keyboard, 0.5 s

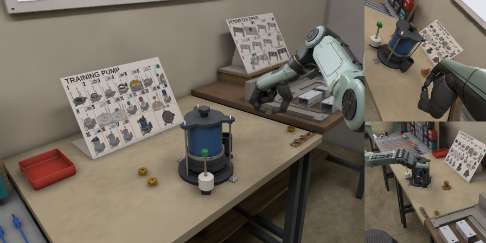R 256 376 885, 0 99 11, -92 -4 40, 6, tips 22 37 129, 24 71 131, 8 53 76, -13 52 68. Base. Camera 516, -2 40 91, 100 6 0

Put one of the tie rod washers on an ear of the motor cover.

> a92 r51 s48 k1 e6 j1 x6
